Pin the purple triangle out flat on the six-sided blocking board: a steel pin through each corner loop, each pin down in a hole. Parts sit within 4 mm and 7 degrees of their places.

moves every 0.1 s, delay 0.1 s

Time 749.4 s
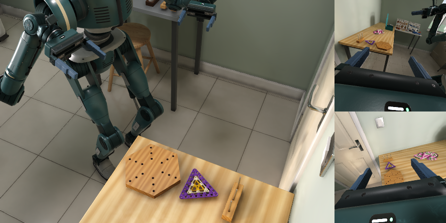C547 R444659444578530445445491417110e361706468 L525692544463514408407501538110e509722650

hold
B501498501
B505493505
B511487509
B516481514
B520475517
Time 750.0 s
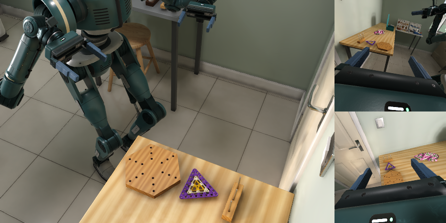C547 R446659438579530447446491416110e363706460 L525692541465514407406501535110e506722646

B524471521
B526468523
B528467524
B528466524
B528466524
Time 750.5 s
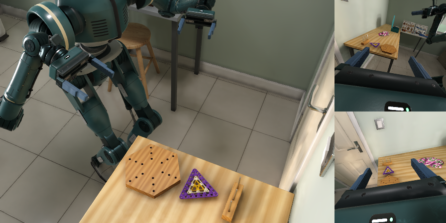C547 R455659418583530453454491412110e371706433 L525692527473514405404501527110e498722630

B526468523
B523472520
B519477517
B514483513
B509488509
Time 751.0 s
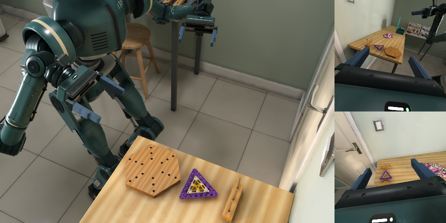C547 R465659402586530460460491409110e379706411 L526692516480514403402501520110e492722617

hold
hold
hold
hold
hold
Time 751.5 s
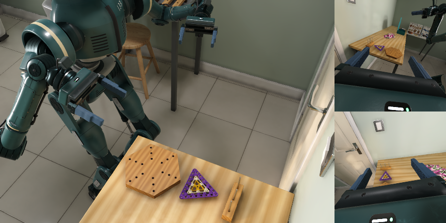C547 R465659402587530460461491408110e380706409 L526692515481514403402501520110e491722616

hold
hold
R503506500501500502500
R508514500502500504500
R515526501504501507500
R520536501506501509500
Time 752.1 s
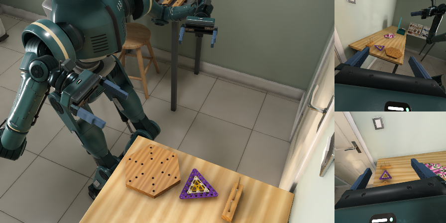C547 R467662401586533460461491408110e380706409 L526692515481514403402501520110e491722616

R524545501507501512500
R527550502507501513500
R528551502507501514500
R528551503508501514500e528509499
R527550502508501514500
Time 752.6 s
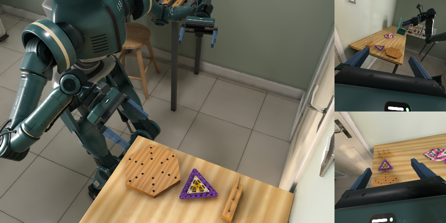C547 R482689402574558465461494408110e388707407 L526692515481514403402501520110e491722616

R527550503508501514500
R528550503508501514500
R528550503508501514500
R527550502508501513500
R526549502508502513500
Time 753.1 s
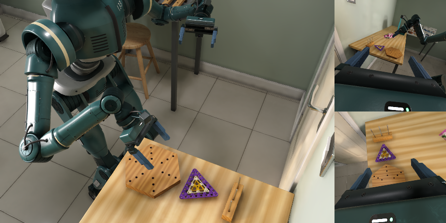C547 R497716403555579474460498409110e405713410 L526692515481514403402501520110e491722616

R525546503507501513500
R522539502506501511500
R516528501504501508500
R510517501503501504500
R505508501501500502500
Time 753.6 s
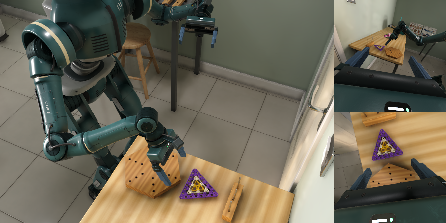C547 R508736404537591482458499409110e418715414 L526692515481514403402501520110e491722616

hold
R500500500500500500500
hold
hold
R504501498
R510503496
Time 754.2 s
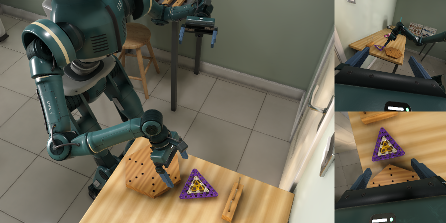C547 R509738405537591483458500409110e419715414 L526692515481514403402501520110e491722616

R521507493
R529511490e525499508
R534514489499501499500
R532515490499501499497
R523519492
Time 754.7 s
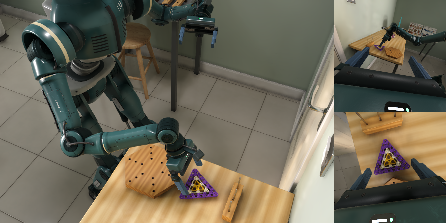C547 R524744400537591482457499410107e431713418 L526692515481514403402501520110e491722616

R512521496500500499496
R505519498
R501514500
R500508500
hold
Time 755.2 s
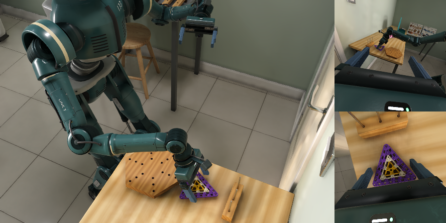C547 R527752399537591482457500410103e433714420 L526692515481514403402501520110e491722616

hold
R500500500500500500485
hold
hold
hold
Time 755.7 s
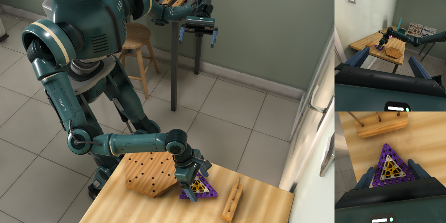C547 R527753399537591482457500410094e433714420 L526692515481514403402501520110e491722616

hold
R500499500500500500493
hold
R500500500
hold
R500499500
R500493500
R499486500
R495479502
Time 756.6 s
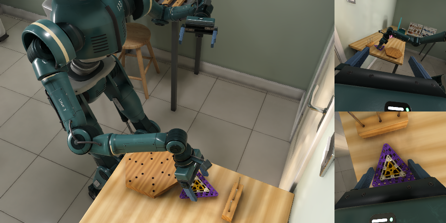C547 R527751399537591482457500410093e433714420 L526692515481514403402501520110e491722616

R490476505
R479482510
R468492515500500500504
R459498520e464515498
R454500522
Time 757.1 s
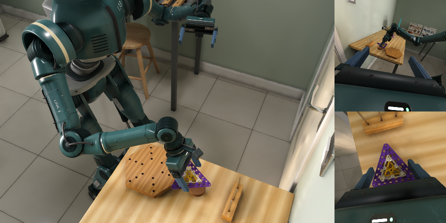C547 R518742403538591482457499410093e426715416 L526692515481514403402501520110e491722616

R452502523
R453503522
R459504520
R468507516
R479510510
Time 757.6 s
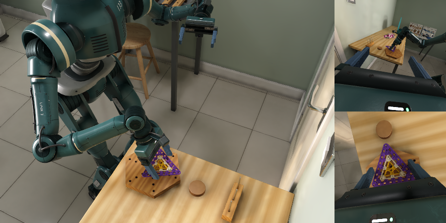C547 R494743414538591481457499410093e404720416 L526692515481514403402501520110e491722616

R490511505
R497507502
hold
hold
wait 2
R500503500
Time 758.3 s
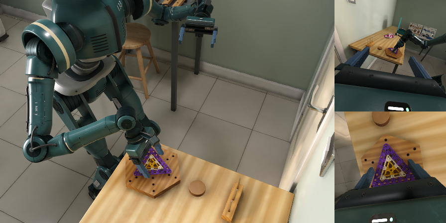C547 R489746417538591482457499410093e397720416 L526692515481514403402501520110e491722616

R500506500
R500509500
R500509499
R500507499
R500505500
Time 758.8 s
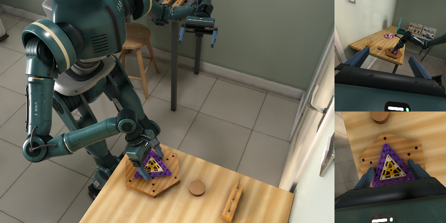C547 R489750416538591482457499410093e396721417 L526692515481514403402501520110e491722616

hold
hold
hold
R500500500500500500510
R500500500500500500509
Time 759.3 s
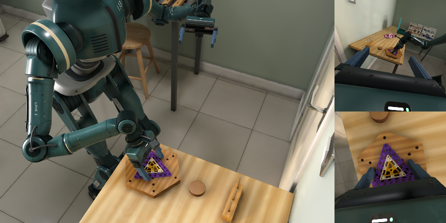C547 R489751416538591482457499410095e396721417 L526692515481514403402501520110e491722616

hold
hold
R499496500
R499490500
R502481498
R507473495500499499500
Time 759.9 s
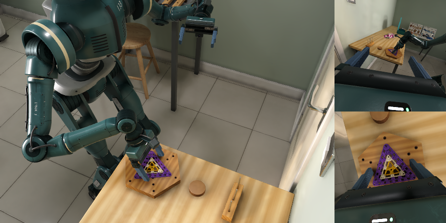C547 R489748417538591482457499410102e397720416 L526692515481514403402501520110e491722616

R515472489499499497487
R525478481498498495500
R534487474497498494473e522497498
R540491470497498492500e524498500
R542494468497497491476e524497500
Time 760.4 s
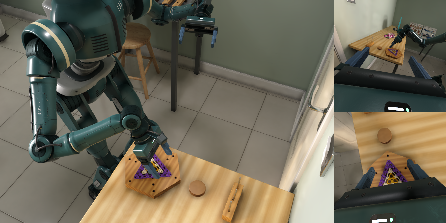C547 R501737407545587480460500408080e408718414 L526692515481514403402501520110e491722616

R543494467496497491500
R544494467496497491479
R544494467496497491500
R542494468496498491481
R541495469496498491500
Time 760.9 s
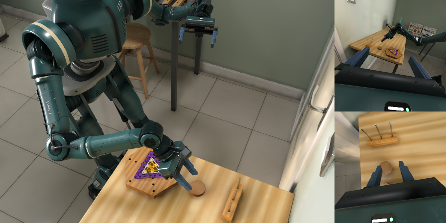C547 R524734390559578478465500406042e422713414 L526692515481514403402501520110e491722616

R537499473496498493491
R531506479497498495500
R522510486498499496500
R514511493
R507508497
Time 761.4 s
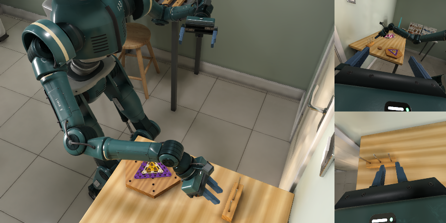C547 R539735379566571477468499405028e433709416 L526692515481514403402501520110e491722616

R503504499
hold
hold
hold
R504502499500500500497
R508504497
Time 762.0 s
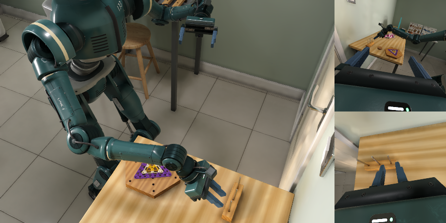C547 R542737378567570477468499405028e435709417 L526692515481514403402501520110e491722616

R514506495500500500496
R518507494500500500495
R516506495
R510504497
R505502498
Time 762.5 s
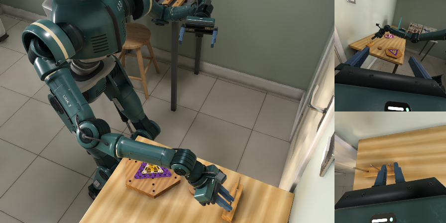C547 R549741376567571477468499405020e444704420 L526692515481514403402501520110e491722616

hold
hold
R499501500500500500480
hold
R500500500
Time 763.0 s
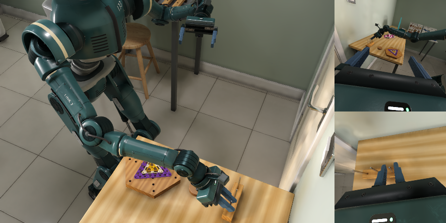C547 R550741376567571477468499405013e445704420 L526692515481514403402501520110e491722616

hold
hold
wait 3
R500495500
R500488500
R500480499
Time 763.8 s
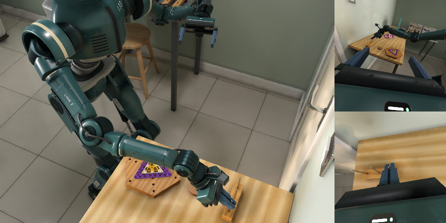C547 R550739376567570477468499405003e445703420 L526692515481514403402501520110e491722616

R499475500
R495473503
R489476509
R478486516e477515494
R469495524500499500500
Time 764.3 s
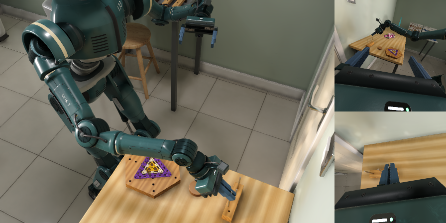C547 R548728377567570477468499405003e441702416 L526692515481514403402501520110e491722616

R461500529
R458501532501498501500
R456501533501498501500
R456501533501498501500
R456501533
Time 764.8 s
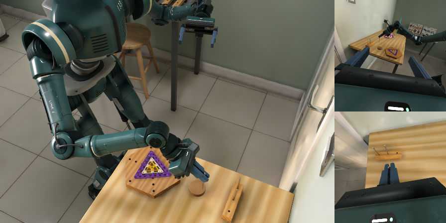C547 R525726394567570478470499405003e415715413 L526692515481514403402501520110e491722616

R457501532501498500500e460510502
R460503529
R467506524
R479513516500499501500
R489519509
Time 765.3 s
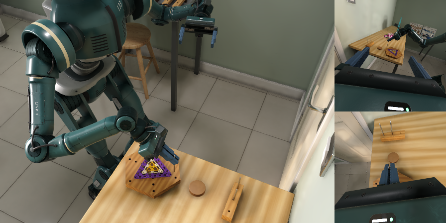C547 R504728409568570479472499404003e397719415 L526692515481514403402501520110e491722616

R496519503
R499514501
R500507500
hold
hold
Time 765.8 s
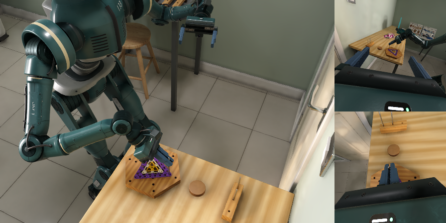C547 R503735410568571480472499404003e394720416 L526692515481514403402501520110e491722616

R500500500
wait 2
R500502500
R501504499
R501505499
R500505500
R500505501
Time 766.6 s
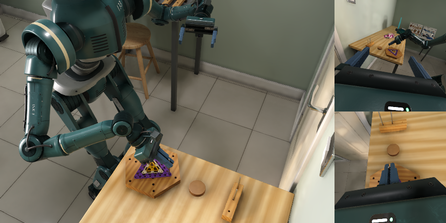C547 R503736410567571480472499404003e394720417 L526692515481514403402501520110e491722616

R500504500
R500503500
hold
hold
hold
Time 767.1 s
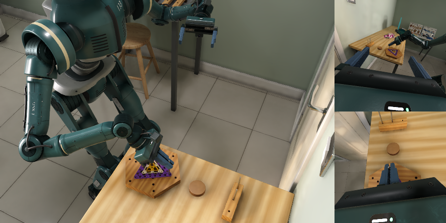C547 R503738410568571480472499404003e394721417 L526692515481514403402501520110e491722616

R500502500
R500505500
R500506500
R500505500500500500525
R500503500
hold
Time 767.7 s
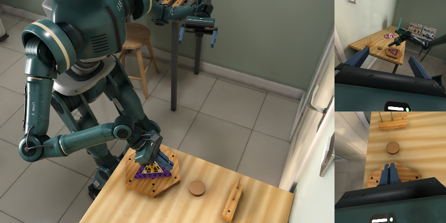C547 R503740410567571480472499404009e393722418 L526692515481514403402501520110e491722616

hold
hold
hold
hold
R500497500
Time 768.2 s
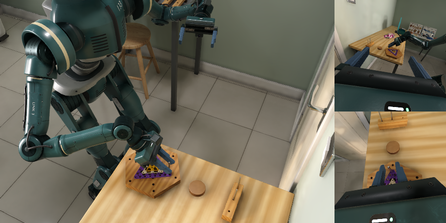C547 R503741410567571480472499404028e393722418 L526692515481514403402501520110e491722616

R500493500
R500487499
R501482499
R506477497
R513475493
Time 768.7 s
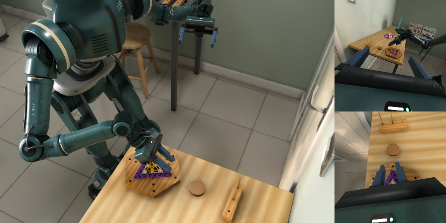C547 R503735410567571480472499404028e395720416 L526692515481514403402501520110e491722616

R526485487500501500500
R538497481500501501500
R546504477501501501500
R549506475500501501500
R549506475500502500500
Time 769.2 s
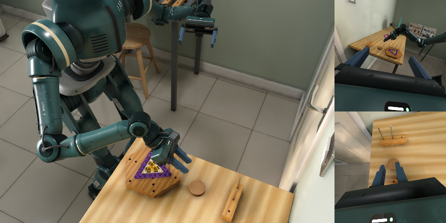C547 R519729402566572480471500404028e412718415 L526692515481514403402501520110e491722616

R548507476500502500500
R541511480
R532514484
R521514490
R513512494
